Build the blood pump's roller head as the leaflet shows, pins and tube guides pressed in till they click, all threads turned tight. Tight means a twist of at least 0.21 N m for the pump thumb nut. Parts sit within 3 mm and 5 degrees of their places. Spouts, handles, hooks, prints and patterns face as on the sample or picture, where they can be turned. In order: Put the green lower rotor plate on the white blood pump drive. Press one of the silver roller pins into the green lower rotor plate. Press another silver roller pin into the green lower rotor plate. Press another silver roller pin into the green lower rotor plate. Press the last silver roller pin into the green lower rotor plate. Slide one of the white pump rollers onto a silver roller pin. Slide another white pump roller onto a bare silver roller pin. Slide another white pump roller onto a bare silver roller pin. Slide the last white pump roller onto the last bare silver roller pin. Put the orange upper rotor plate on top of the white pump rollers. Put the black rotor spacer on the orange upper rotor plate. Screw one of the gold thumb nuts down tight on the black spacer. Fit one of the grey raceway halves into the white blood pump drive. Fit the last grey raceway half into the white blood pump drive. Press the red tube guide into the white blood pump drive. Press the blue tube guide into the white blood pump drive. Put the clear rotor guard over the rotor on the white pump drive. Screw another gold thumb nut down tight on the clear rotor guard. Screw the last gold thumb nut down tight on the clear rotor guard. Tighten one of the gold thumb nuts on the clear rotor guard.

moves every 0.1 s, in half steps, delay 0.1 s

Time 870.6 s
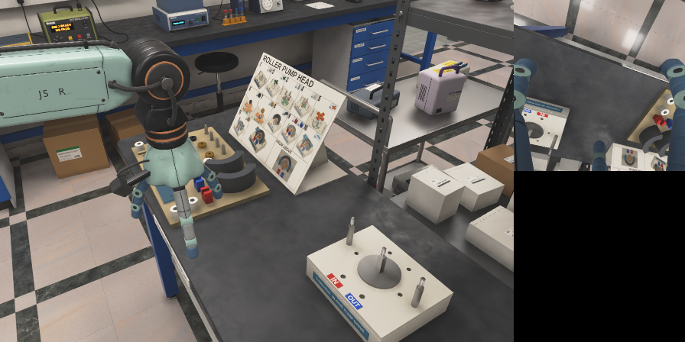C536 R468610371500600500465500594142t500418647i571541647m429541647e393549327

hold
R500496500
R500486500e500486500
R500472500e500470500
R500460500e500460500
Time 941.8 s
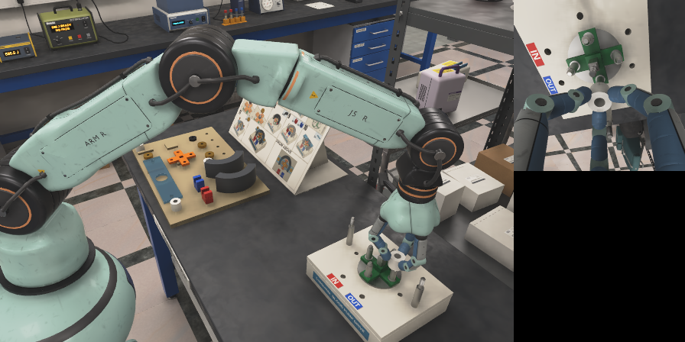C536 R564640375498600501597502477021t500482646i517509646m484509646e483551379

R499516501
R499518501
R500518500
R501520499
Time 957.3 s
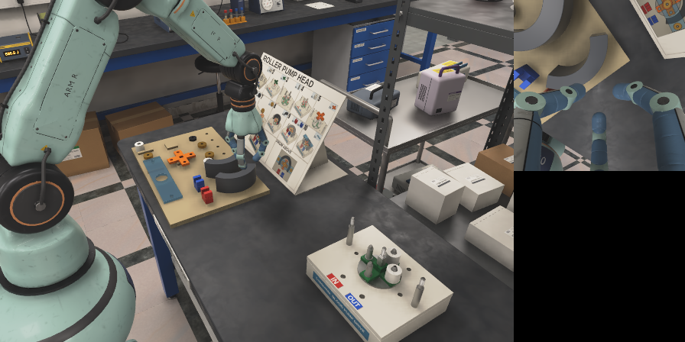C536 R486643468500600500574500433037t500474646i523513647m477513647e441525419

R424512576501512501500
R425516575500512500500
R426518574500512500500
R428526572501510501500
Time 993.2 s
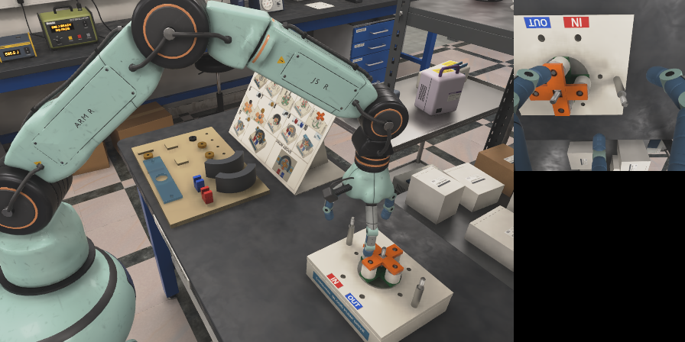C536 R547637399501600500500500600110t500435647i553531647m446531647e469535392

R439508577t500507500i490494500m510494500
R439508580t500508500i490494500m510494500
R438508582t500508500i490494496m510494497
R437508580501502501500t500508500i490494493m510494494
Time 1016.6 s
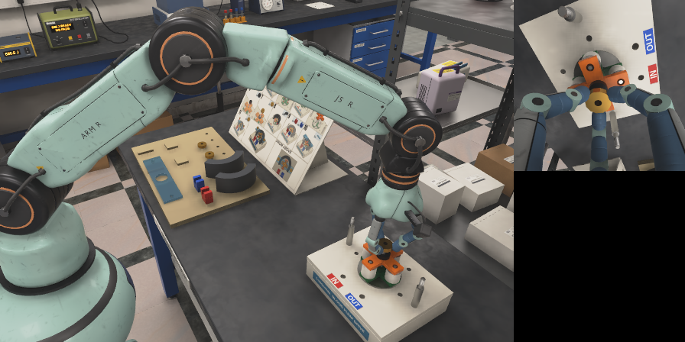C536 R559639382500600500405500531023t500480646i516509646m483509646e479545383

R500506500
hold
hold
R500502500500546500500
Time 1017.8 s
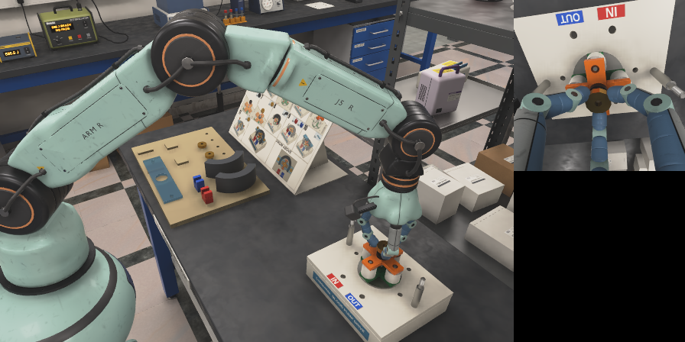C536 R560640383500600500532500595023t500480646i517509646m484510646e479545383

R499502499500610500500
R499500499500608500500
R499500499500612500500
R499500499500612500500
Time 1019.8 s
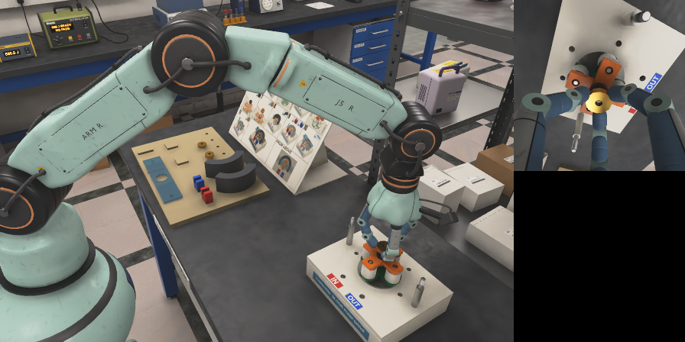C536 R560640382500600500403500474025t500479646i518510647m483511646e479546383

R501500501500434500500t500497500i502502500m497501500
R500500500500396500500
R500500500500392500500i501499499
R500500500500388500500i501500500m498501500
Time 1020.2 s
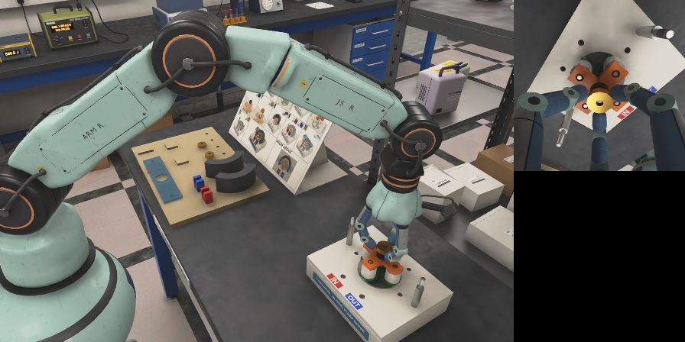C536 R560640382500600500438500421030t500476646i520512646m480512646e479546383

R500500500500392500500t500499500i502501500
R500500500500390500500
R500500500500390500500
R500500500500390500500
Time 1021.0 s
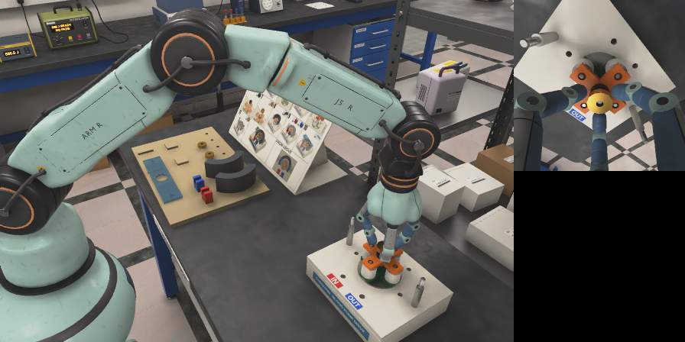C536 R560640382501600500584499446034t500475646i522512646m478512646e479545383

R500500500500388500500
R500500500499392501500
R500500500499390501500
R500500500500388500500
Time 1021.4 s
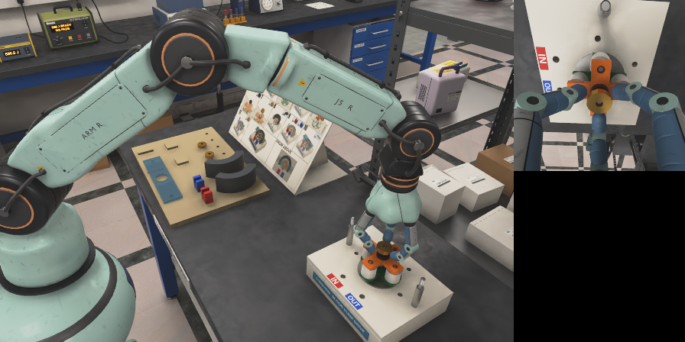C536 R560640383500600500596500526034t500475646i522512646m478512646e479545383

R500500500500390500500
R500500500500392500500
R500500500499392501500
R500500500499390501500
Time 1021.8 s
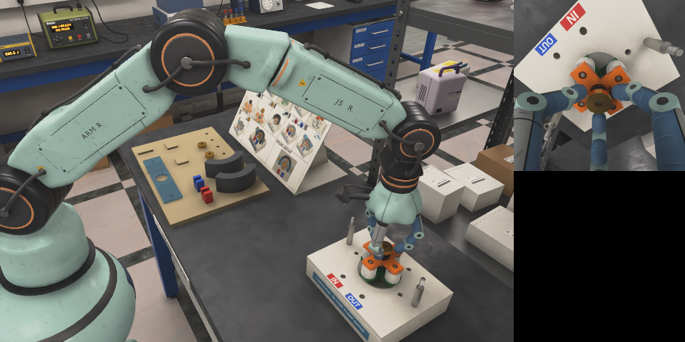C536 R560640382500600500546500589034t500475646i522512646m478512646e479545383

R500500500500388500500
R500500500500388500500
R500500500500388500500
R500500500500390500500
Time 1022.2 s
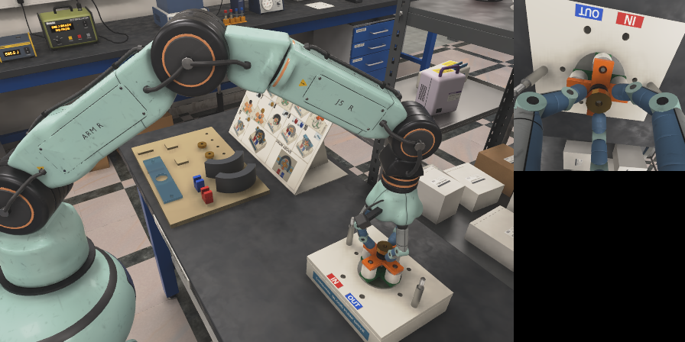C536 R560640382500600500463500593034t500475646i522512646m478512646e479545383

R500500500500390500500t500504500i496498500m504498500
R500500500500390500500
R500500500500398500500i496498500m504498500
R500500500500436500500t500504500i496498500m504498500
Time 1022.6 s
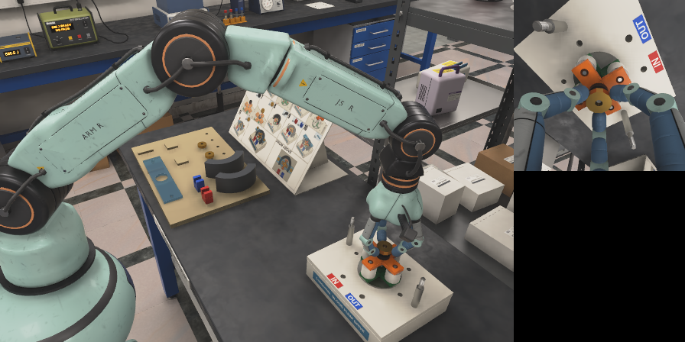C536 R560640382500600500407500537027t500478646i519511647m481511646e479545383

Rt500499500i500499500m504498500
Ri501499500m502499500
Rt500505498i494495497m506497497
R500500500500508500500t500510496i488493494m510495494
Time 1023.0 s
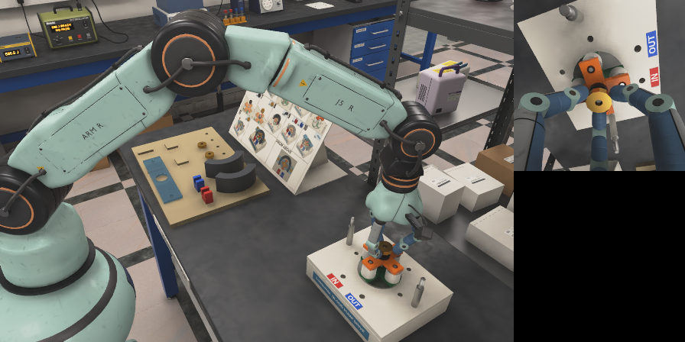C536 R560640383500600500404500528026t500478646i519511647m483510647e479545383

R501500499500546500500t500510496i487492494m511494494
R501500499500588500500
R500500500500606500500t500508497m509493495
R500500500500610500500t500509496i486492493m511492494
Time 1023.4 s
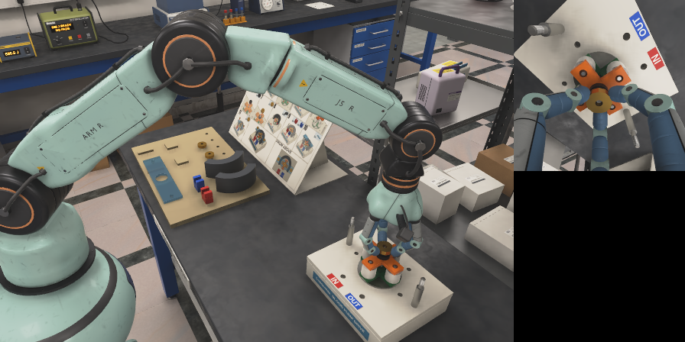C536 R560640383500600500433500574024t500480646i517510646m484510646e479546383

R500500500500610500500t500511495i485492492m512491493
R500500500500610500500t500512495i483491491m514490492
R500498500500612500500
R500498500500612500500i484491492
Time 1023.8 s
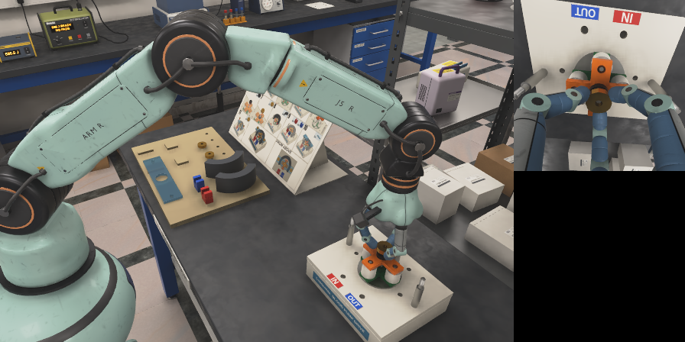C536 R560640383500600500510500599023t500480646i516511646m484510646e479546383

R499500499500610500500
R499500499500610500500
R499498499500610500500
R499500499500610500500
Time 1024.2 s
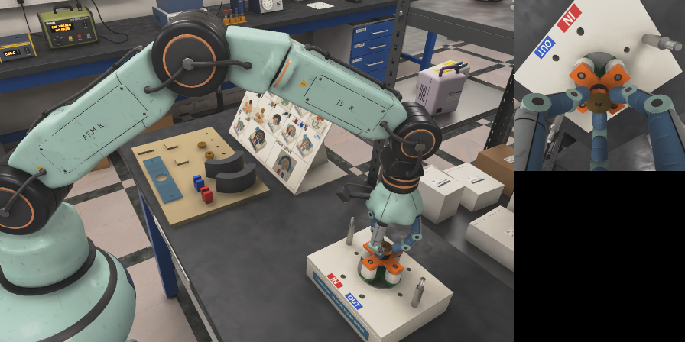C536 R560640382500600500580500559023t500480646i516511646m484510646e479545383

R500500500500612500500
R499498501500610500500
R499500501500610500500
R499500501500610500500
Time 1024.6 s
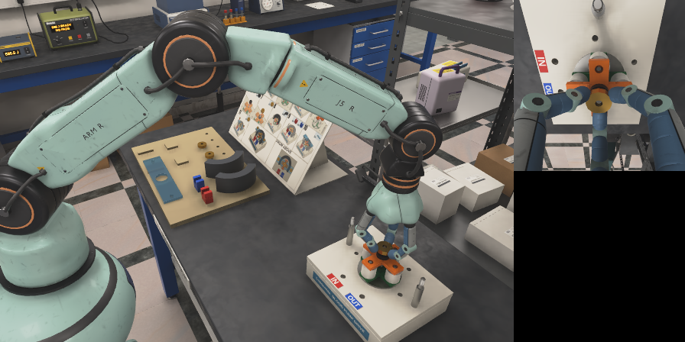C536 R560640382500600500598500480023t500480646i516511646m484510646e479546383

R499498501501610499500
R499500501501612499500
R499500501500612500500
R499498501500612500500
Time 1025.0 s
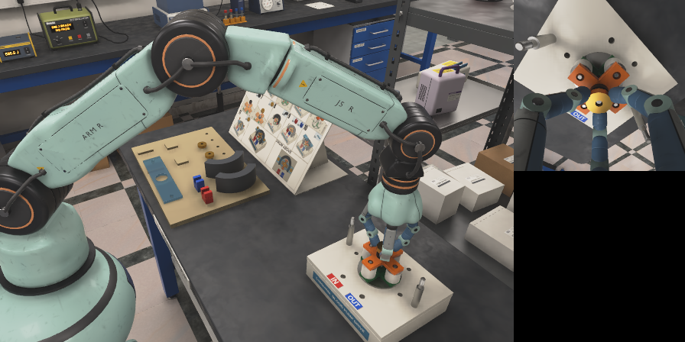C536 R560640382500600500550500414023t500480646i516511646m484510646e479546383

R499500501500610500500
R499500501500608500500
R500498503500612500500
R501498501500612500500
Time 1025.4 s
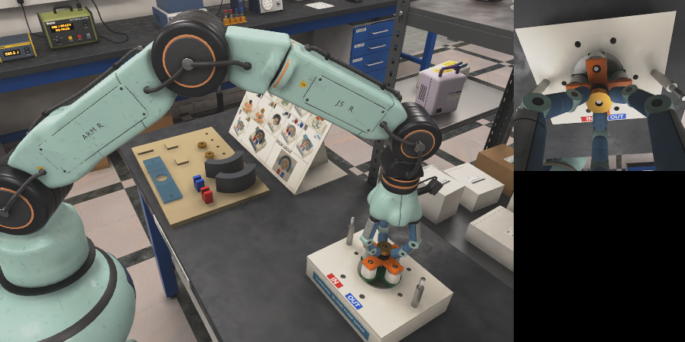C536 R560640382500600500470500405023t500480646i517511646m484510646e479546383

R501500501500610500500t500512495i484490491m513489492
R501500501500610500500t500509497i488492494m510491495
R501500501500612500500t500503499i496497498m503497498
R501500501500594500500t500499500i501501500m499501500
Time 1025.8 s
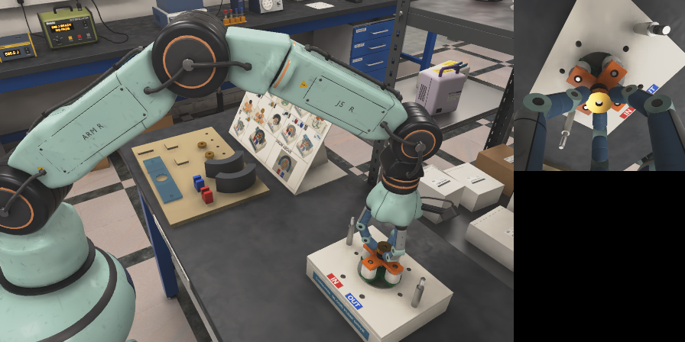C536 R560640382500600500409500458024t500480646i517511646m484510646e479546383

R500500500499518499500t500497500i503502500m498502500
R500500500499434499500t500496500m497501500
R500498500500396500500
R500498500500390500500t500499500
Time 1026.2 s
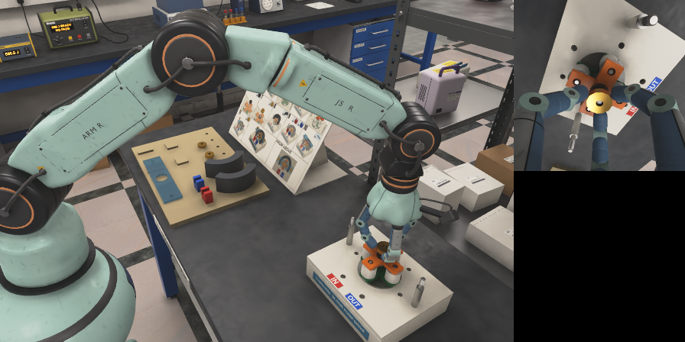C536 R560640382500600500423500436031t500476646i520513646m481512646e479545383

R500500500500390500500i502500500m498501500
R500500500500388500500
R500500500500390500500t500499500
R500500500500390500500i501500500m499500500
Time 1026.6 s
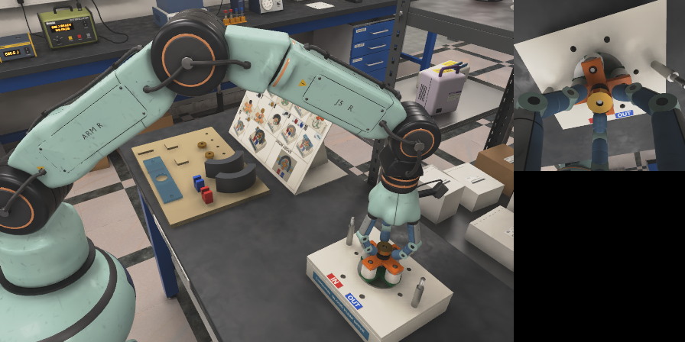C536 R560640382501600500496500400033t500476646i521513646m479513646e479545383

R500500500500390500500m499500500
R500500500499388501500
R500500500499388501500
R500500500500388500500
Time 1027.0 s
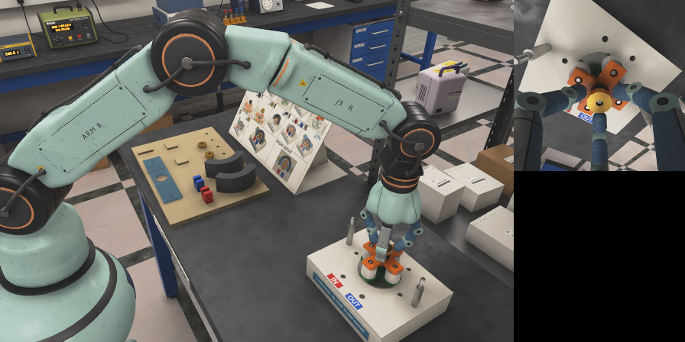C536 R560640382500600500571500430034t500475646i522513647m479513646e479545383

R500500500500388500500
R500500500500392500500
R500500500500388500500
R500500500500390500500
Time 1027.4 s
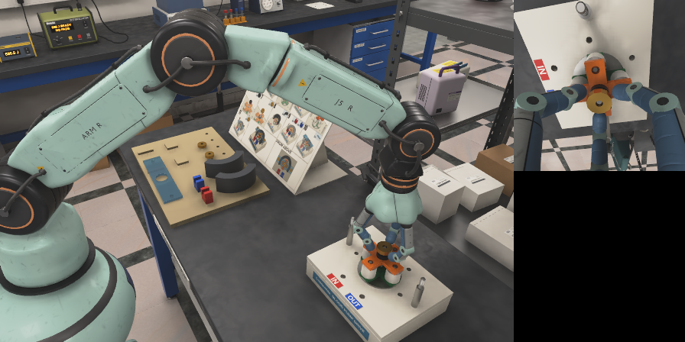C536 R560640382501600500600499506034t500475646i522513647m478513646e479545383

R500500500499388501500
R500500500499392501500
R500500500500390500500
R500500500500388500500
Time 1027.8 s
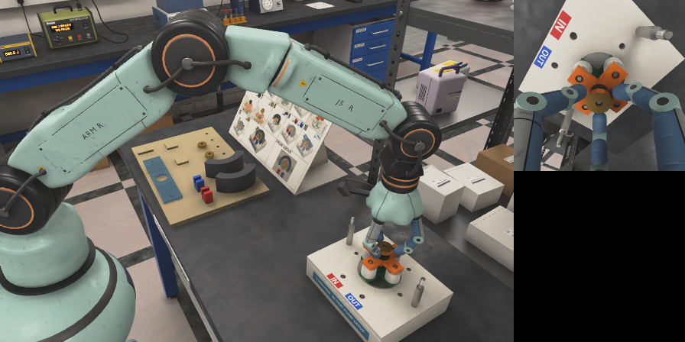C536 R560640382500600500562500578034t500475646i522513647m478513646e479545383

R500500500500390500500
R500500500500390500500
R500500500500388500500
R500500500500390500500
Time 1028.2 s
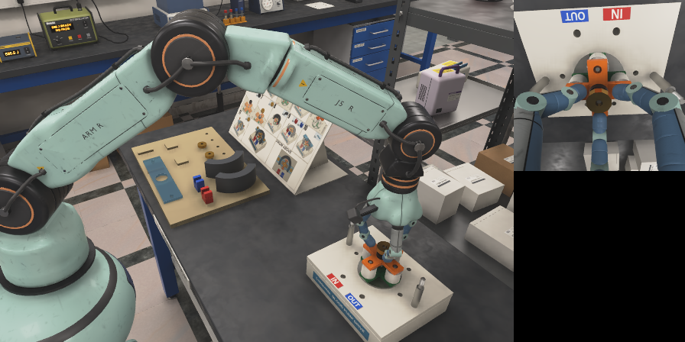C536 R560640382500600500483500599034t500475646i522513647m478513646e479545383

R500500500500392500500
R500500500499390499500t500504500i496497500m503498500
R500500500499390499500
R500500500500400500500t500504500i496497500m503498500
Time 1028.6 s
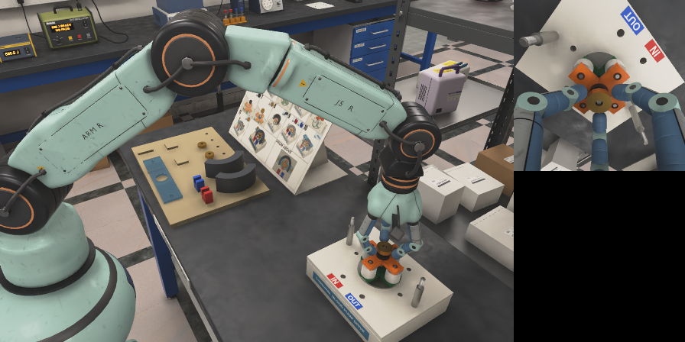C536 R560640382501600500416501555029t500478646i519511647m480512646e479545383

R500502500500434500500t500504500i496497500m504498500
Rt500499500i500500499m503498500
R499500501500496500500t500501500i499499499m500499500
Rt500506498i493496497m506496497
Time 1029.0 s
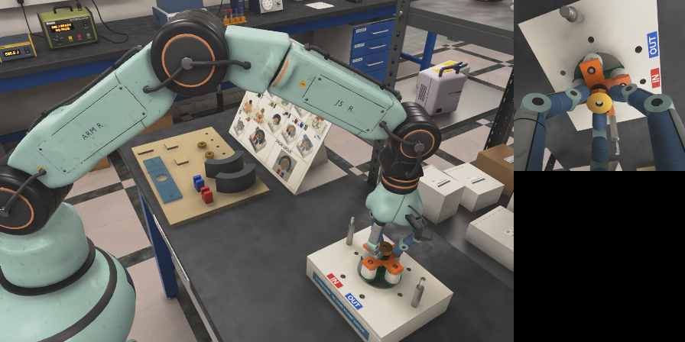C536 R560640382501600500404501528027t500478647i519511646m482510647e479545383

R500500500t500511496i487493495m510494495
R500500500500508500500m511495495
R500500500500548500500
R501500501500588500500i488493494m511494495
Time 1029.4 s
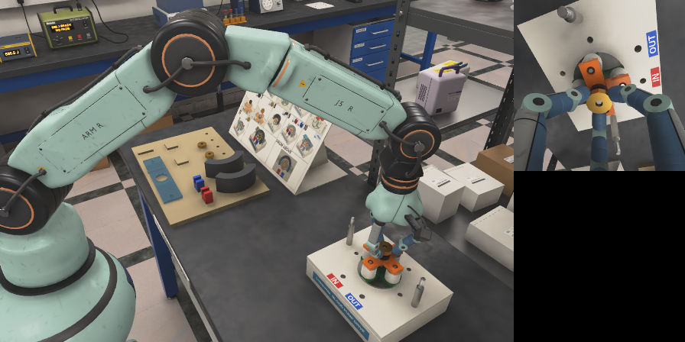C536 R560640382501600500409501542024t500480646i517509646m483510646e479545383

R500500500500606500500t500510495i487493493m511493494
R500500500500610500500t500511495i485493492m512491493
R500500500500612500500t500513494i483493491m514490492
R500500500500610500500
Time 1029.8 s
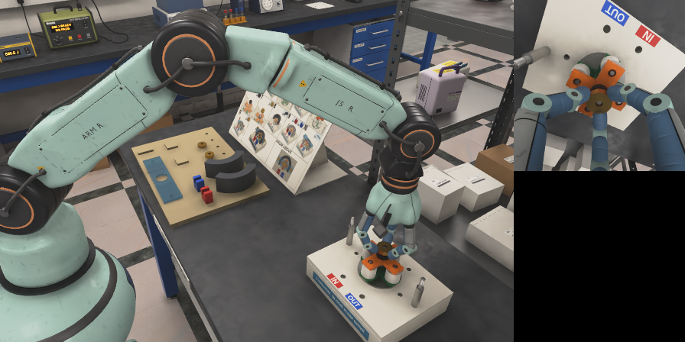C536 R560640382500600500468500595023t500480646i517509646m483510646e479545383

R500500500500612500500
R500500500500610500500i484493492
R500500500500608500500
R500500500501610499500
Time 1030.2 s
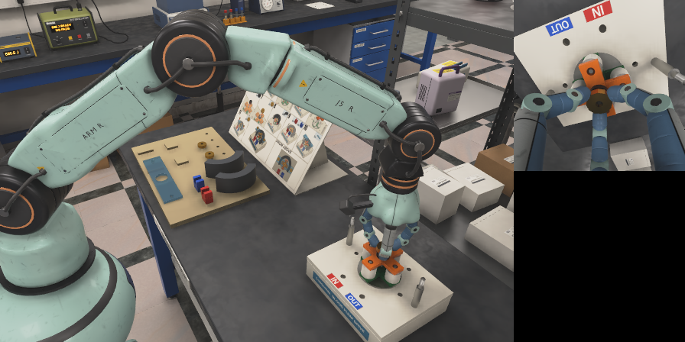C536 R560640382500600500549500587023t500480646i517509646m483510646e479546383

R500500500501612499500
R500500500500610500500
R500500500500612500500
R500500500500612500500
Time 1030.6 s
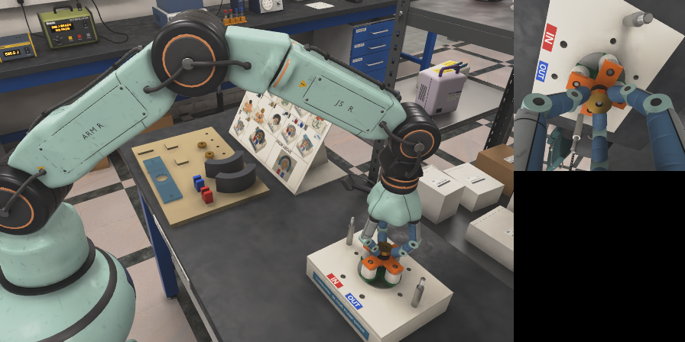C536 R560640382501600500598500521023t500480646i517509646m483510646e479545383

R500500500500610500500
R500500500500608500500
R500500500501610499500
R500500500501610499500
